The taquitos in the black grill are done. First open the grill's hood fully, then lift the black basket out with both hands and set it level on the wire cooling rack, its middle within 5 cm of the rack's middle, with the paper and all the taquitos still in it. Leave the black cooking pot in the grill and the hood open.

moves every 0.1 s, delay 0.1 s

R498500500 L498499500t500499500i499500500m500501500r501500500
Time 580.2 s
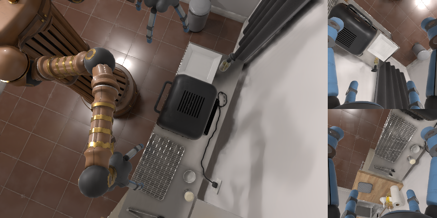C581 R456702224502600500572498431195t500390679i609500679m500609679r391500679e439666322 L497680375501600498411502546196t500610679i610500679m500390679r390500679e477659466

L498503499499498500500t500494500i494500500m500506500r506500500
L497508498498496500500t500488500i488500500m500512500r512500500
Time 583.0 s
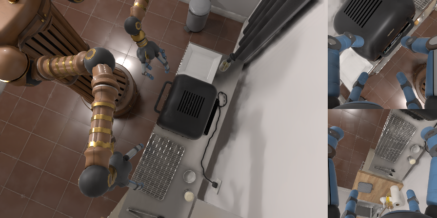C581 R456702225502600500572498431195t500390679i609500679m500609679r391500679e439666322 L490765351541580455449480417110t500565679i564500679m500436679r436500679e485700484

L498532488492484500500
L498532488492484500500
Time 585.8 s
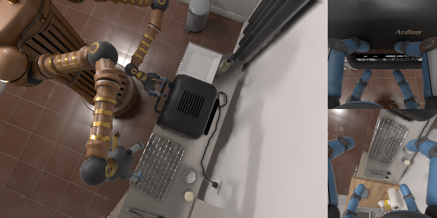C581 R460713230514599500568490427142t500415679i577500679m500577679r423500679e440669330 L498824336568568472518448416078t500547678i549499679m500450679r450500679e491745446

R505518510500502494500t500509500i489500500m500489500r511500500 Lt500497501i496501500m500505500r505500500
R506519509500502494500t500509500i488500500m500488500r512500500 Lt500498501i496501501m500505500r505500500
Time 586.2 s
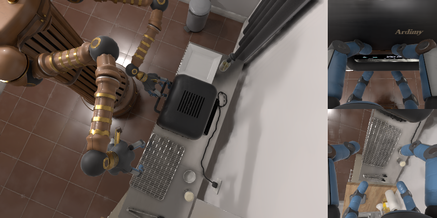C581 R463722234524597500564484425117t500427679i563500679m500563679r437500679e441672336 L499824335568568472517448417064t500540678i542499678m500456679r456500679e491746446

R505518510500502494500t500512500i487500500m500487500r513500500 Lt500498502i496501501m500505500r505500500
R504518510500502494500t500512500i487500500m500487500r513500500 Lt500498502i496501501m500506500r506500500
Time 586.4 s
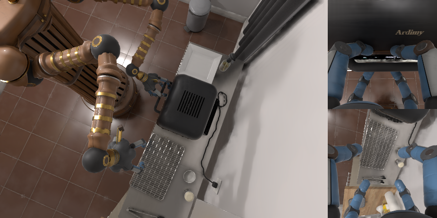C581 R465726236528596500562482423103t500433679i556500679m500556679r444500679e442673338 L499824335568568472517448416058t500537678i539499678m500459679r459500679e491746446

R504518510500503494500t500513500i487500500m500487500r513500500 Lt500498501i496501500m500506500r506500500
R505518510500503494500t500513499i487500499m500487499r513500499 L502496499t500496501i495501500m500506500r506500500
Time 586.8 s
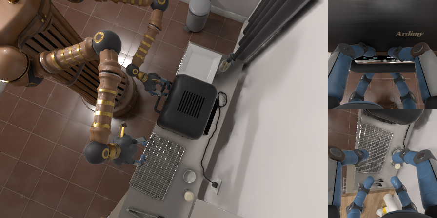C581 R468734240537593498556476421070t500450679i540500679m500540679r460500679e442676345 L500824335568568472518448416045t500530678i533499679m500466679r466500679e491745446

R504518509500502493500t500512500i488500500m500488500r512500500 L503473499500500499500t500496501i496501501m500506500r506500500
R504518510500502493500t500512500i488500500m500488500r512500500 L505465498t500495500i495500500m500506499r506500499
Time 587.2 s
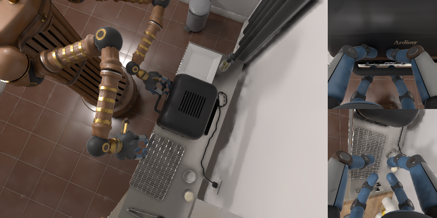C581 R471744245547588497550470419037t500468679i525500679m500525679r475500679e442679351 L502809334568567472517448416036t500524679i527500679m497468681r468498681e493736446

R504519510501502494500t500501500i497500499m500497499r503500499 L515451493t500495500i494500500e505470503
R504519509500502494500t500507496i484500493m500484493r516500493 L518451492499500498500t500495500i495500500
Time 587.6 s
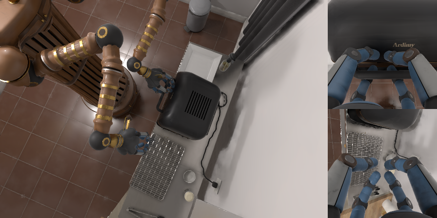C581 R474752249554584496545467417021t500475677i516500676m500516676r484500676e442682355 L508792331570566471516447417031t500518679i521500679m498467680r468497680e495727447

R504519509500503493500t500501502 L525454490500500498500t500495500i494500500
R504518509500502493500t500505498i494500497m500494497r506500497 L527457489499500498500t500495500i494500500
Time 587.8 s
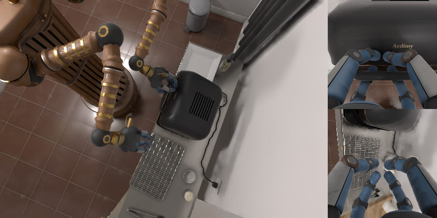C581 R476757251559580494541464416025t500476679i521500679m500521679r479500679e442684358 L515779329570565471516446417027t500514679i517500679m498468680r468498680e495719447

R504519509501502494500t500502500i501500500m500501500r499500500 L529459488499500498500t500495500i494500500
R505519509501502494500 L531461487499500498500t500495500i494500500m502503499
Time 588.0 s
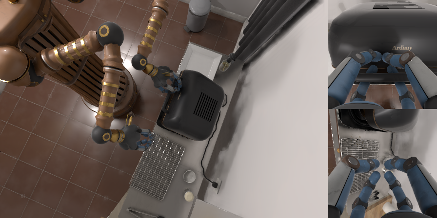C581 R477760253562578494539463416019t500479678i518500677m500518677r482500677e442685359 L520773327571565471516446417024t500512679i515500679m498468680r468498680e495716447

R505518509500503494500e502516508 L533462486499500498500t500495500i493500499
R504517508500503494500 L534465486499500498500i492501499r502502499
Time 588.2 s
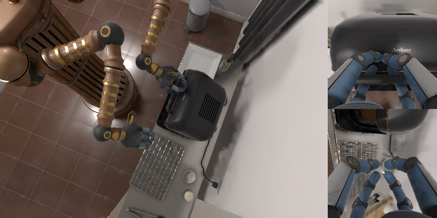C581 R479765255566575492534461414023t500478679i521500678m500521678r479500678e442688361 L528763323572563471515445418021t500509680i513499681m498469680r469498680e495710446

R503516508500502495500 L537468485t500497497i493501495m502507497r507502497
R503514507500501495500 L538471484499500498500t500497497
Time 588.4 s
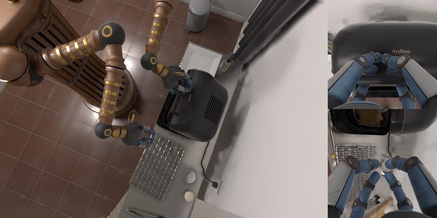C581 R480769257569572491531460414024t500478679i521500678m500521678r479500678e442691363 L536756320572563471515445418018t500509680i511498681m499471679r471499679e495706444

R503512506500501496500 L540474483i494502495
R502510504500501497500 L540476483499500498500
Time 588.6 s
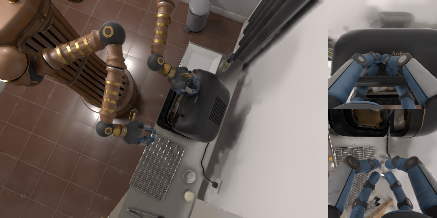C581 R481771258571570491529459414024t500478679i522500678m500522678r479500678e442692364 L546750316573562471514445418013t500508678i511498679m500475677r475499677e495704441

R501508504500501497500 L540479483i495502497
R500506503500501497500 L540482483499500498500t500499498e499496479
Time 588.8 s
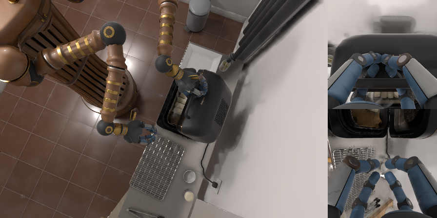C581 R482773259572568490528458413024t500478679i522500678m500522678r479500678e442694365 L555746313573562471514444418012t500508678i512498679m500476676r476500676e495703437

R500505502 L541484483499501497500t500499499e498496479
R500503501 L540487483e498501476
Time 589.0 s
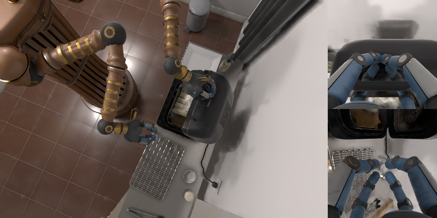C581 R482775260573567490526458413024t500478679i522500678m500522678r479500678e442694365 L565742309574560470513444418013t500508678i511498679m500476676r476500676e494701433

L539490483499500498500i495501498
L535493484
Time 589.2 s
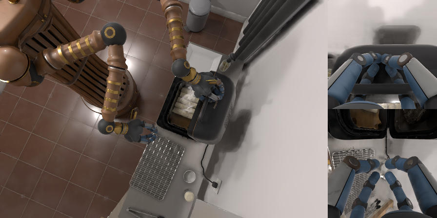C581 R483775260573567490527458413024t500478679i522500678m500522678r479500678e442695365 L574740305574560470513444418013t500508678i512498679m500476676r476500676e494701427

L530496487499500498500
L525497489
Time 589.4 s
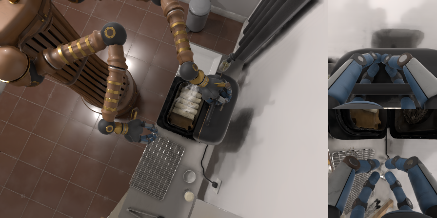C581 R483775260573567490527458413024t500478679i522500678m500522678r478500678e442695365 L580740302575560470513443419013t500508678i512497679m500476676r476500676e493702424

L520499491499501498500t500500501i498501500m499498503r498500503
L514500493t500499501i496501500m499500503r500500503
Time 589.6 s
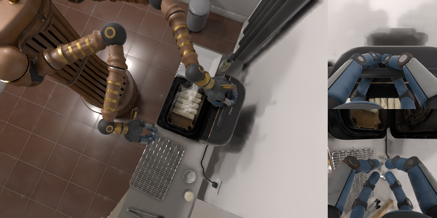C581 R483775260573567490527458413024t500478679i522500678m500522678r478500678e442695365 L586739300575559470512443419013t500509679i512498679m501477676r477501676e492702419

L509502496499500498500t500501500m499501502r501499502
L504502497i495501498m499504500r504499500
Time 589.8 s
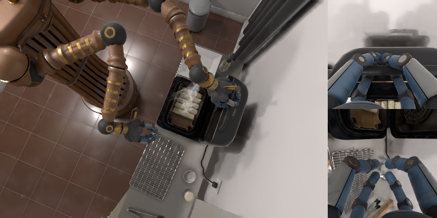C581 R482775260573567490527458413024t500478679i522500678m500522678r478500678e442695365 L590739299575558469512442419015t500511680i512498681m501477679r477501679e492703415

Li495501498m499505500r505499500
Lm499504500r505499500
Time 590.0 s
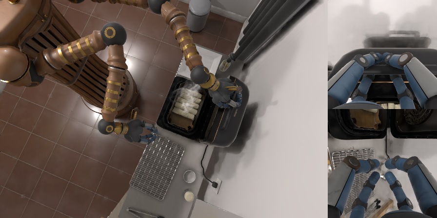C581 R483775260573567490527458413024t500478679i522500678m500522678r478500678e442695365 L591739298576558469512442419013t500512680i510499680m501480679r480500679e491704414

R498499501 Lm499505500r505500500
Li495501498m500505500r505500500
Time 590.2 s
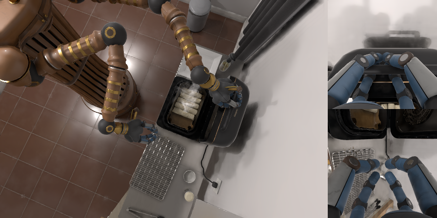C581 R483775260573567490527458413024t500478679i522500678m500522678r478500678e442695366 L591739298576557469511442419011t500513680i510499681m500482679r482500679e492704414

Lm500505500r505500500
Lm500505500r505500500
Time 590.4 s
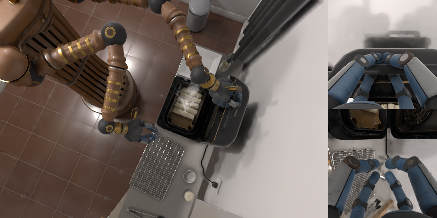C581 R483775260573567490527458413024t500478679i522500678m500522678r478500678e442695366 L591739298576557469511442419009t500513680i510499681m500484679r484500679e492704414

R497498499 Lm500506500r506500500
Lt500497499i496500498m500506500r506500500
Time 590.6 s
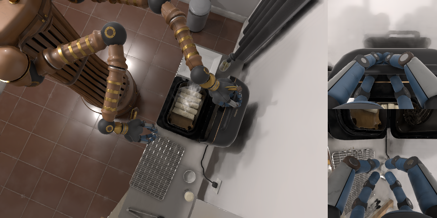C581 R482775260573567490527458413024t500478679i522500678m500522678r478500678e442694366 L591739298576557469511442419007t500513680i510500681m500486680r487500680e492704414

Lm500507499r507500499
Lt500490495i485500492m500513493r512500493
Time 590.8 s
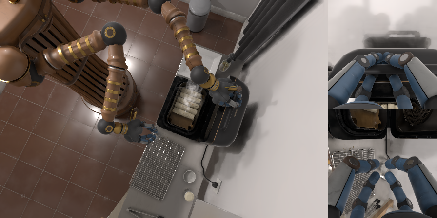C581 R482775260573567490527458413024t500478679i522500678m500522678r478500678e442694365 L591739298576557469511442419007t500513681i510500681m500487681r488500681e492704414

Lt500479486i468500478m500529479r528500479
Lt500476483i464499473m500532474r532499474
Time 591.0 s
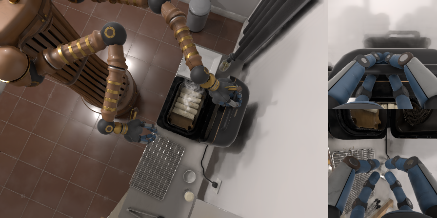C581 R482775260573567490527458413024t500478679i522500678m500522678r478500678e442694365 L591739298576557469511442419003t500512680i509501680m500490680r491501679e492704414

Lt500488490i481499484m500517485r517499485
Lt500510498i508499496m500492497r491499497
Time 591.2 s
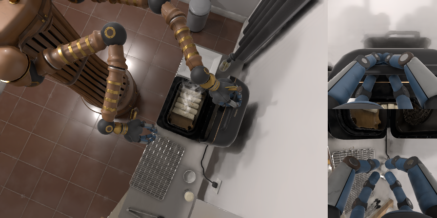C581 R482775260573567490527458413024t500478679i522500678m500522678r479500678e442694365 L591739298576557469511442419003t500512679i508500679m499489678r491501678e492704414

Lt500520500i528500502m501477500r475499501
Lt500519501i526500502m501477502r475499503
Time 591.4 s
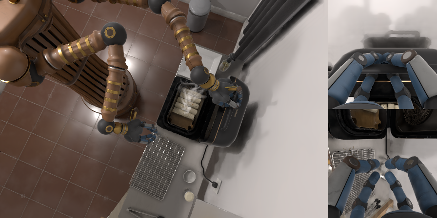C581 R482775260573567490527458413024t500478679i522500678m500522678r478500678e442694365 L591739298576557469511442419019t500521677i516500677m500483676r483500676e492704414

Lt500517501i520500502r482500503
R499500500 Lt500507501i508500500m498487503r487499503
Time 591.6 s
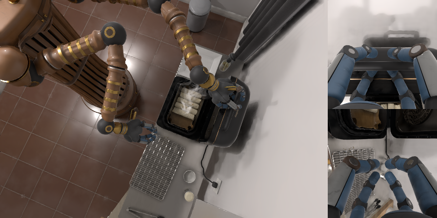C581 R482774260573567490527458413024t500478679i522500678m500522678r478500678e442694365 L591738298576557469511442419041t500533678i533500679m502473677r473502677e492703414

Li502500500m497488503r488498503
R500500500 L496504500t500499500m497488503r488497503
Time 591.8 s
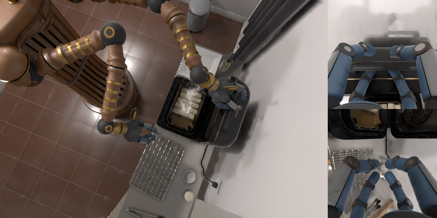C581 R482775260573567490527458413024t500478679i522500678m500522678r478500678e442694365 L591738298576557469511442419046t500536679i535500679m502471677r471502677e491703414

R502501501 L491500503m496487503r488496503
R504503502 L484495506m495488503r488496503
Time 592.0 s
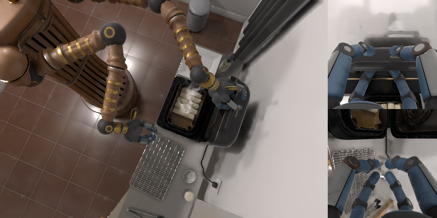C581 R483775260573567490527458413024t500478679i522500678m500522678r478500678e442695366 L590737299576557469511442419049t500535679i535500679m502467678r467502678e492703415

R506504504 L477488510m495490503r490495502
R508505505 L472486514
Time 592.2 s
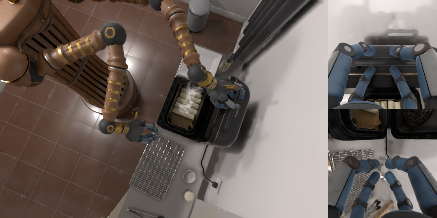C581 R484776261573567490527458413024t500478679i522500678m500522678r478500678e442695366 L585735301576557469511442419057t500535679i535500679m498459680r459499680e492701420

R510507507 L470495523500501501500t500499500i498500499m501502499r503500499
R513509508 L471509531500501502500t500495498i492500497m502512496r512502496
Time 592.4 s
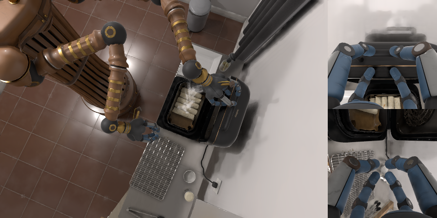C581 R486778262573567490527458413024t500478679i522500678m500522678r478500678e442696367 L581733304576557469510442419058t500535679i535500679m498458681r457498680e493700423

R515510508 L474520535499501503500t500500501i500499500m502507498r505502499
R517511508 L477527536499502503500t500499500i499500500m501504499r503501499
